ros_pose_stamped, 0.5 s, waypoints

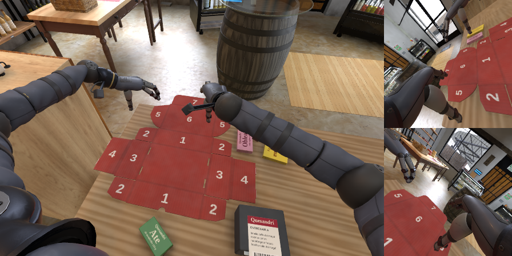R 614 151 941, 32 19 -93, 82 44 37, 96, tips 15 -12 123, 21 106 124, 4 106 125, -13 107 122, -28 104 102. L 589 400 895, 15 -19 -97, -60 76 -24, 96, tips 15 12 123, 21 -106 124, 4 -106 125, -13 -107 122, -28 -104 102. Base. Head 20 50. Camera 123 26 1409, 60 22 -77, 34 -94 0
right_pose: {position: {x: 0.6138, y: 0.1510, z: 0.9407}, orientation: {x: 0.503, y: 0.843, z: 0.165, w: 0.090}}
right_gripper: {position: 0.0960}
right_thumb: {thumb_x: 0.0149, thumb_y: -0.0120, thumb_z: 0.1231}
right_index: {index_x: 0.0211, index_y: 0.1057, index_z: 0.1242}
right_middle: {middle_x: 0.0040, middle_y: 0.1063, middle_z: 0.1253}
right_ring: {ring_x: -0.0125, ring_y: 0.1067, ring_z: 0.1216}
right_little: {little_x: -0.0282, little_y: 0.1044, little_z: 0.1022}
left_pose: {position: {x: 0.5886, y: 0.4004, z: 0.8948}, orientation: {x: -0.323, y: 0.938, z: -0.116, w: 0.039}}
left_gripper: {position: 0.0960}
left_thumb: {thumb_x: 0.0151, thumb_y: 0.0120, thumb_z: 0.1231}
left_index: {index_x: 0.0211, index_y: -0.1057, index_z: 0.1242}
left_middle: {middle_x: 0.0040, middle_y: -0.1062, middle_z: 0.1253}
left_ring: {ring_x: -0.0125, ring_y: -0.1069, ring_z: 0.1216}
left_little: {little_x: -0.0281, little_y: -0.1044, little_z: 0.1022}
base: {forward: 0.0000, left: 0.0000, turn_left: 0.000}
head: {pan: 0.349, tilt: 0.872}

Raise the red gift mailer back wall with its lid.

right_pose: {position: {x: 0.6471, y: 0.2404, z: 0.9217}, orientation: {x: 0.465, y: 0.856, z: 0.199, w: 0.105}}
left_pose: {position: {x: 0.5889, y: 0.4005, z: 0.8942}, orientation: {x: -0.323, y: 0.938, z: -0.117, w: 0.039}}
